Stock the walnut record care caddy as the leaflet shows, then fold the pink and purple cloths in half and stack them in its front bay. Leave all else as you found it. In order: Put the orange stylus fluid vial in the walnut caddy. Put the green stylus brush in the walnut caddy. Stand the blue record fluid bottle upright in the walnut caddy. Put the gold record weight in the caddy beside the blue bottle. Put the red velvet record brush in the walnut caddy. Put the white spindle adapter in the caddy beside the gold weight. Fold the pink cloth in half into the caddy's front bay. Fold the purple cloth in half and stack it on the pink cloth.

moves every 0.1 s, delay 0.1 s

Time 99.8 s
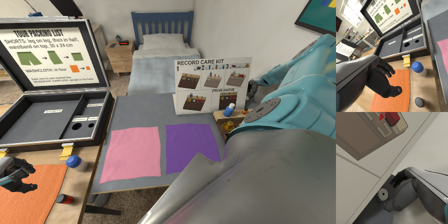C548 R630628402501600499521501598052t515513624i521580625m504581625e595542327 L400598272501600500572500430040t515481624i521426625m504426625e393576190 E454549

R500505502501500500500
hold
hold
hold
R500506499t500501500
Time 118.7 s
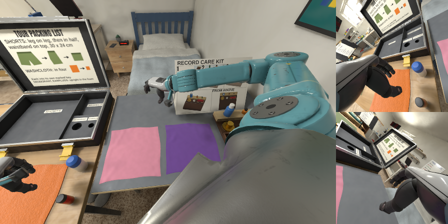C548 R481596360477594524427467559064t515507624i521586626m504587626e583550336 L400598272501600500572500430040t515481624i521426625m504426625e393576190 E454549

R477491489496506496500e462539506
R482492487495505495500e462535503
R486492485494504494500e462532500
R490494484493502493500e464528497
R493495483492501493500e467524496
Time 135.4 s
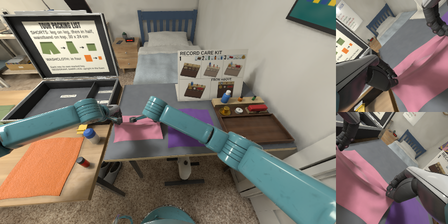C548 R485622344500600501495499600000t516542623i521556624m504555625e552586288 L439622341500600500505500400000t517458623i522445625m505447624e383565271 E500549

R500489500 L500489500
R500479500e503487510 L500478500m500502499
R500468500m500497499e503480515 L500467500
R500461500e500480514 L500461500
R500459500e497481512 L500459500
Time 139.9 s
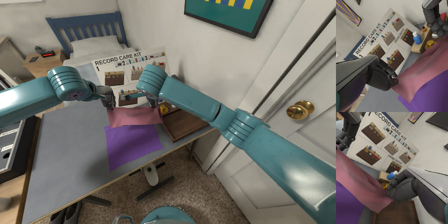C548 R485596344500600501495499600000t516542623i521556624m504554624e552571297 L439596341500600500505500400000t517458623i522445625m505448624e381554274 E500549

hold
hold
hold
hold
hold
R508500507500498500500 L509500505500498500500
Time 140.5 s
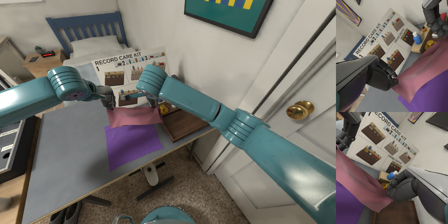C548 R485596344500600501495499600000t516542623i521556624m504554624e552571297 L439596341500600500505500400000t517458623i522445625m505448624e381554274 E500549

R518500516500496500500 L520500510500496500500
R529500526500493500500 L533500516500493500500
R535500532500491500500 L541500520500491500500
R539500535500491500500 L546500522500490500500
R540500537500491500500 L547500523501490501500
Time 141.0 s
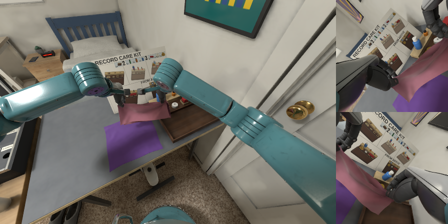C548 R496596354500600501486499599000t516542623i521556624m504554624e562570298 L451596348500600499515499401000t517458623i522445625m505448624e392557285 E500549

R540500537500490500500 L548500523501490501500e553499530
R541499537500490500500 L548500523501490500500e555496526
R541499536500490500500 L548500523501490500500e557495521
R540500536500490500500 L547500523501490500500
R540500537500490500500 L546500523501490500500
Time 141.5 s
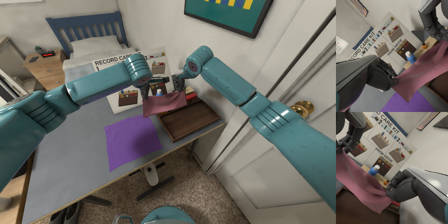C548 R519596375500600500466500594000t516542623i521556624m504554624e574564299 L479596361499600499535500406000t517458623i522445625m505448624e428557302 E500549

R539501536500490500500 L545501522501490500500
R535504529501492500500 L538507515501493500500
R529508520501494500500 L529514507501496499500e536496498
R520517507 L517521497501498499500e515498499
R512524496 L510524490e503500500
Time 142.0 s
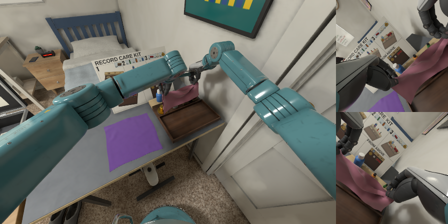C548 R537598390500600500453500588000t516542623i521556624m504554624e572558302 L498600369500600500547500412000t517458623i522445625m505448624e451554303 E500549

R510527487500499500500 L509524484e499506499
R511524482 L510521481500500500500e500510498
R511521478500500500500 L511520479
R512519477 L512518478
R512518477 L512517477
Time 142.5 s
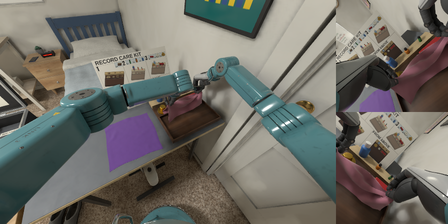C548 R543610382500600500453500588000t516542623i521556624m504554624e584569294 L504611360500600500547500412000t517458623i522445625m505448624e451559301 E500549

R512519477 L512518478
R512519478 L511519478
R512520479e521510482 L511519479
R511520479 L511519480
R511520479 L510519481
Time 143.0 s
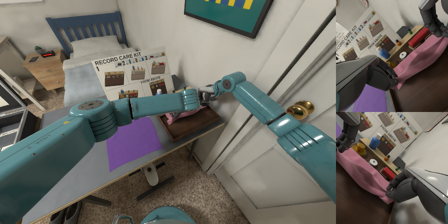C548 R549619371500600501453499588000t516542623i521556624m504554624e593576286 L509620349500600500547500412000t517458623i522445625m505448624e453564299 E500549

R510519482 L509518482
R509518484 L508518484
R508516486 L507516487
R507514488 L506513489
R503508493 L504507493
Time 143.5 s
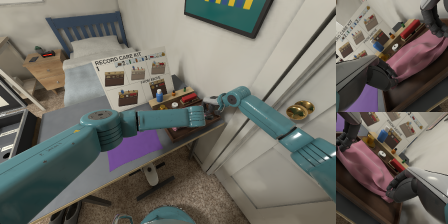C548 R554630361500600500453500588000t516542623i521556624m504554624e601581277 L514630340500600500547500412000t517458623i522445625m505448624e457571295 E500549

hold
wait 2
Rt500509497i499493498m500499500 Lt500492497i498508497m500501500
Rt500500499i500499499m500503500 Lt499500499i499501499m500496501
Rt499491501i500506500m500509501 Lt499509501i500493500m500490501
Rt499487501i500509501m500510501 Lt499512501i500491500m500489501
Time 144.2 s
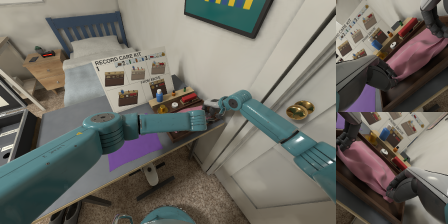C548 R555631360500600500453500588000t516542623i521555625m504555624e602581276 L515632338500600500547500412000t516459623i521445625m505447624e457572295 E500549

Rt499488502 Lt499511502i500491501
Rt500494501
Li500499500
hold
hold
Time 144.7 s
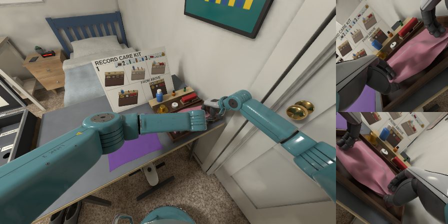C548 R555631360500600500453500588020t515529624i521564625m504564625e602581276 L515632338500600500547500412020t515471625i521436625m504436625e457572295 E500549

hold
hold
Re495508498
Re491513496
hold
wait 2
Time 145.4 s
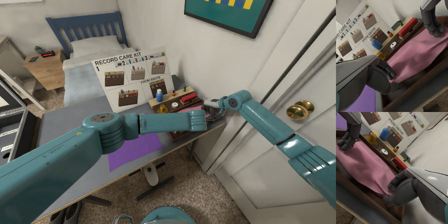C548 R555631360500600500453500588020t515529624i521564625m504564625e599584275 L515631338500600500547500412020t515471625i521436625m504436625e457572295 E500549

R504494494 L503493494
R507486489t500498500i500503500m500502500 L506485488t500502499i500497500m500497500
R508476486500501500500t500492500i500508500m500508500 L508475486500501500500t500507499i500492500m500492500
R505470487t500487500i500513500m500513500 L506469488t500513500i500487500m500487500
R497470491500501500500t500483500i500516500m500516500 L496470492t500516500i500484500m500484500e492486508
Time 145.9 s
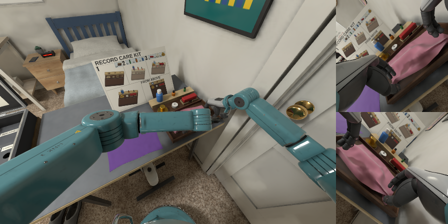C548 R557624356500600500453500588030t515525625i521570626m504569625e604583273 L517624334500600500546500411030t515475624i521431625m504431625e457570296 E500549

R485475495t500485500i500514500m500514500 L483476495t500515500i500485500m500485500e481482512
R469485495500501500500m500509500 L465486495500501500500e464488511
R454495493 L451495494i500496500e450496506
R445499491500501500500 L442500493499501501500e442501501
R442500491 L440502492499501501500e440500496
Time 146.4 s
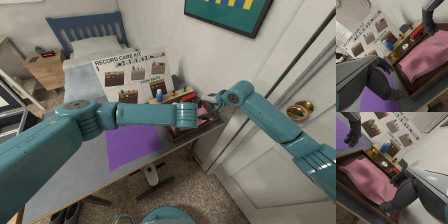C548 R543616352500600501455499589063t515508625i521586626m504586625e601582276 L501615331500600501545501411064t515492624i521414625m504414625e443565300 E500549

R441501490500501500500 L439502491e439498492
R440501490500501500500 L439501491500501500500e439496486
R440501490500502500500 L439501492500502500500e439494481
R441500491 L439502492e441491476
R441501490501501501500 L439502492e443489470
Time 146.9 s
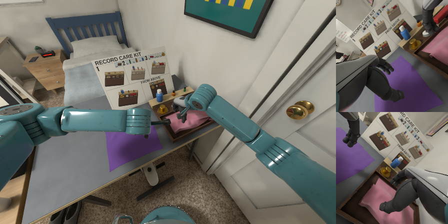C548 R508616346500600500457500590064t515507625i521586626m504586625e576588285 L466616326500600501543501410064t515493624i521414625m504413625e404562292 E500549

R441501490501501501500 L440501492500501501500e445489464
R442504490 L440504491
R445510491500501500500 L443510492500501500500
R457521493 L454520494
R470529494e481499499 L468529496
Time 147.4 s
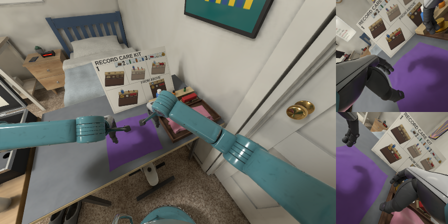C548 R481619342500600501459499591064t515507625i521586626m504586625e557588287 L438619322500600502541501409064t515493624i521414625m504413625e383558275 E500549

R485529497e496496503 L483529498
R495522500e502495504 L494523500
R500512500e503498502 L499513500
Re502500501
R501501500
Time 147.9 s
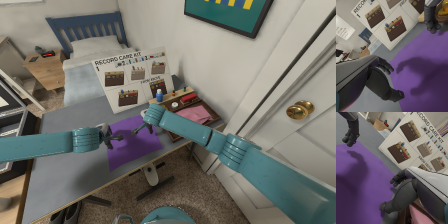C548 R475630341500600501459499591064t515507625i521586626m504586625e552587287 L431630321500600501541501409064t515493624i521414625m504413625e378560268 E500549

hold
hold
R501490500t500505500i500495500m500494500 L501488500t500493500i500506500m500506500
R503479501500499500500t500511500i500490500m500489500 L504477501500499500500t500487500i500512500m500511500
R512470505500497500500t500512500i500489500m500488500 L515470504500498500500t500487500i500512500m500512500
R524470510500497500500t500511500i500488500m500489500 L528471508500497501500t500489500i500511500m500512500
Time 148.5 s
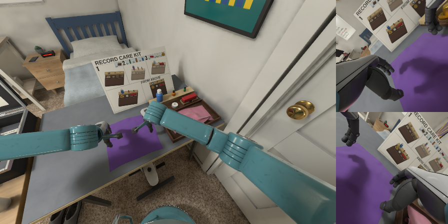C548 R476626341499600501458499591054t515512625i521581626m504581625e553586288 L432625321500600502542501409052t515487624i521420625m504419625e378558268 E500549

R538480516500497500500t500508500i500494500m500495500 L544481513499496501500t501498500i500502500m500501500e534506540
R549492521500496500500t500503500i500496500m500496500 L556493516499496500500t500502500i500501500m500501500e548511546
R556500523500495500500t500499500m500499500 L562500518500496500500t500498500i500502500m500503500e557514544
R558502523500496500500t500504499i500495499m500497499 L563503518500496500500t500495499i500504499m500503499e561514537
R557503523500496500500t500502500i500499500m500499500 L563503517500496500500t500499500i500502500m500501500e563512530
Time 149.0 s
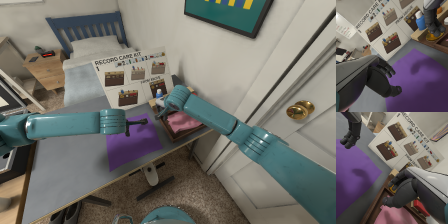C548 R497617349499600501452498588033t515522625i521570626m504570625e570582290 L456617328499600501548501412036t515479624i521428625m504428625e397562287 E500549

R557503523500496500500 L562503517501496500500t500499500m499500500e565510524
R557504523500496500500 L562503517501496500500t501494499i500504500m500502500e566507518
R557503523500496500500 L562503517501497500500t500499500i500501500m500500501e566503512
R553502522500496500500 L559502516501497500500t500494499i500504499m500502500e563500506
R546502519500497500500 L553502515501497500500t500502501i500498500m500501500e558499501
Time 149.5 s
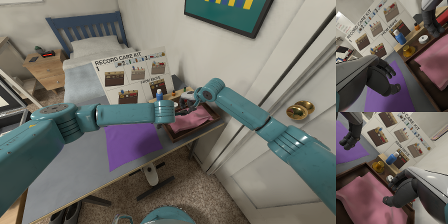C548 R527619362499600501446498584030t515524625i521569626m504569625e589578287 L489619337499600501555501416027t516473624i521433625m504430625e432567299 E500549

R535502514500498500500 L540502512500498499500t500502501e545498498
R523502509500498499500 L526501508500499499500e529498497
R511500505 L512500504m500499500e514499499
R503500502
L500500501501500500500
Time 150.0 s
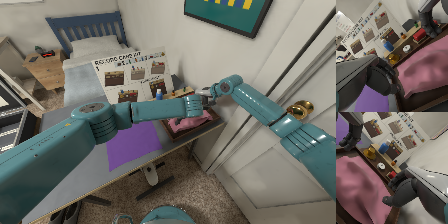C548 R543620368499600501442498581030t515524625i521569626m504569625e594575287 L507620342499600500558501418029t515475624i521431625m504431625e453566299 E500549

hold
L500500500
B499503495
B497509481
B495516465
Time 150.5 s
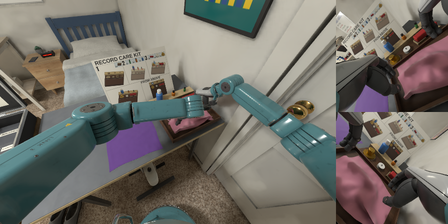C548 R543620368499600501442499582030t515524625i521569626m504569625e594574287 L507620342499600501558502418030t515475625i521431625m504430625e453565299 E500549

B494520458
B495519463
B497511478
hold
hold
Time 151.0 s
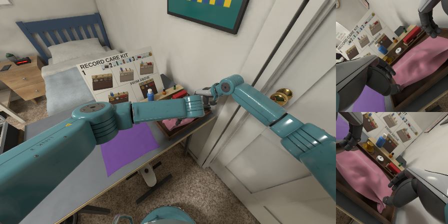C548 R544620368500600502442498582030t515524625i521569626m504569625e595575287 L508620342499600501558502418030t515475625i521431625m504430625e454566299 E500549

hold
hold
hold
hold
R501508500t500501500i500499500m500499500 L500508500t500499500i500499500
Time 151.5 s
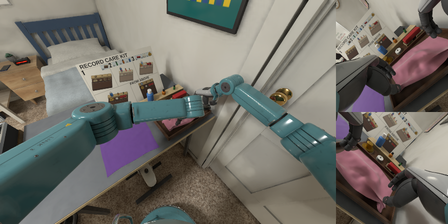C548 R543620368500600501442499582030t515524625i521569626m504569625e594574287 L507620342499600501558502418030t515475625i521431625m504430625e453566299 E500549

R501516499 L499516499i500501500m500501500
R501520499 L499519499
R500517499 L499517500
R500510499 L499510500m500501500
hold
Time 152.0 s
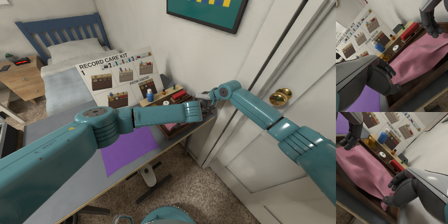C548 R544627368500600501442499582028t515525625i521568626m504568625e593577286 L507627342499600501558501418028t515474625i521432625m504431625e454569297 E500549

hold
R500501500500500501500 L500501500
R500505500499499501500 L500505500500499499500
R500509500 L500509500
R500511501 L500510500
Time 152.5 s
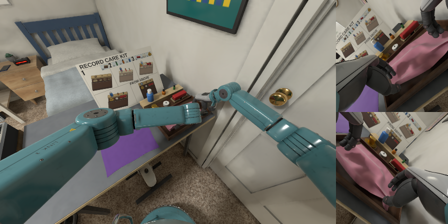C548 R544628368499600501442498581028t515525625i521568626m504568625e593578286 L507628342499600501558501419028t515474625i521432625m504432625e454570297 E500549

R500510500 L500510499
R500507500 L501508499
R500505500 L501505500
R500504500 L500503501
R500504500 L500504500
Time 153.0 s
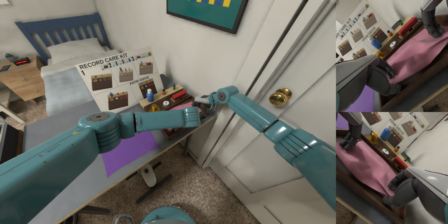C548 R544633368499600501441499581028t515525625i521568626m504568625e591579285 L507633342500600501558501419027t515474625i521432625m504432625e454572296 E500549

R500504500
Ri500501500 L500503500i500499501m500499501
Rm500501500 Lt500501500
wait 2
Rt500503499i500499499 Lt500498500i500501500
Rt500507499i500496499m500499500 L500503500500500500500t500494499i500504499m500501500
Rt501511498i500494499m500497500 Lt500491498i500506498m500502499
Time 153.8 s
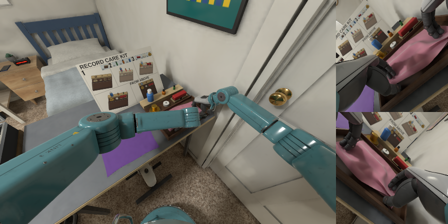C548 R544633368499600501441498581028t515525625i521568625m504568625e591579286 L507633343499600502558502419027t515475624i521433625m504432625e455572296 E500549

Lt501491498i500506499m500502500
Ri500496500m500498500 Lm500502500
R501504499t500504499m500498500
Ri500497499m500498500 L500503499t500498499i500503499m500502500
Rt500503499i500497499m500498500
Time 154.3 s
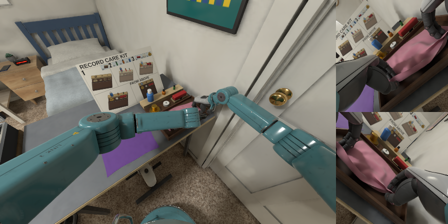C548 R544633369498600501441498581013t516536623i521562625m504565624e591579286 L507633343499600502558502419013t516465622i521439624m504435624e455572296 E500549

Lt500498500
Rm500499500
R501504499 L500503500
Li500502500m500501501
Ri500498500 L501504499t500498500
R501505499 Li500502500
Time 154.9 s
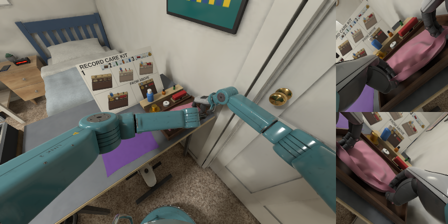C548 R544633369498600501441498581008t516538622i521559624m504562624e591579285 L507633343499600502558502419008t516462622i521441624m504438624e455572296 E500549

L500503499i500502500m500501501
Rt500501500m500500501 Lt500498500i500503500
Lt500498499m500501500
Rt500502500m500500501 Lt500497499m500501500
R502505499m500499501 Li500503499
R502505499499500500500i500498500 Lm500501500
Rt500502500
Rm500499500
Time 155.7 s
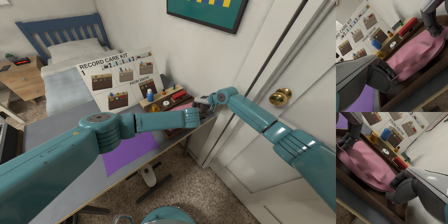C548 R543633369498600502441497581006t516538622i521558624m504560624e591579286 L507633343499600502558502419005t516461622i521443624m504440624e455572296 E500549

Rt500503499i500497499
Rt500507498i500495499m500498500 Lt500494498i500504499m500502500
R501505499499501499500t500509497i499493498m500497499 L500504499498500500500t501491497i499506498
R501505499498501498500t500509497 Lm500502500
R502504499t501509497m500497499 L501503499t501492498i500506498m500502500
Ri500493498 L500502500i500506498
R502503499t501509497
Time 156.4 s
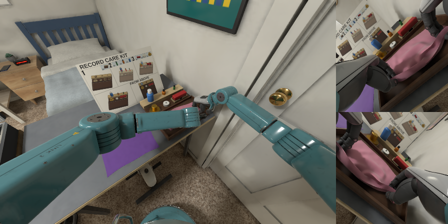C548 R543633369499600501442499581003t516540622i520557624m504558623e590579286 L507633342499600501558501419000t516458622i521444624m504443624e455572296 E500549

R502502499t501510497 L500501500t501492497i499507498m500502500
Rm500498500 L500500500
R501501500 Li500508498
Rt501510496i500492497m500497499 L499500500t501491497m500503499
R501500500t501511496 L500499500i500508497
R501498500 L500497500
R501495500 L500495500i499508497
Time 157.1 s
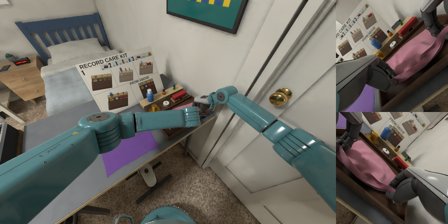C548 R544633368500600500442500581002t516540623i521557624m504557624e591579286 L507632342499600501558501419000t516458622i521445625m504445623e454572296 E500549

R501491500 L500492500
R500487500 L500488500t500490497
R500484499 L500484500i500509497m500501500
R501483499 L500484500
R501485500 L500486500t501490496i499510497m500502500
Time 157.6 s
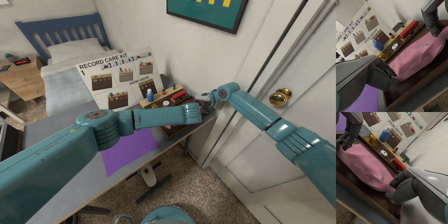C548 R544627368500600500442500581002t516540623i522557624m504557624e593577286 L507626342499600501558501419000t516457623i521444625m504445624e453569297 E500549

R500490500 L500490500
R500495500 Li499510496m500503499
Lt501489496i500511496
hold
Li499510496
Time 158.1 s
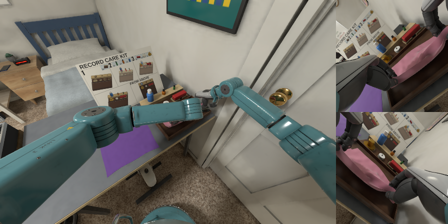C548 R544623368500600500442500581002t516540623i522557624m504557624e593576286 L507623342499600501558501419000t516458623i522445625m504447624e453568298 E500549

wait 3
R501491499 L501490499i499511496
R501480499 L502479498e498484507
R502469498 L502469497e497475510
R504465497 L503466495499500500500e498472509
R507466492 L507467490e502471507
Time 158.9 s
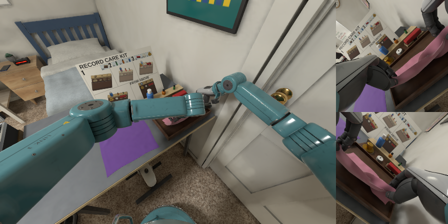C548 R545614367500600500442500581002t516540623i522557624m504557624e596572287 L508613341500600501558501419000t516458623i521445625m504447624e452560301 E500549

R510471486500500500500 L511471486e506472505
R513482483 L513482483e508482502
R513493482 L513492482e510494499
R514500480 L514499480e512501497
R516501478 L516501478e513502496
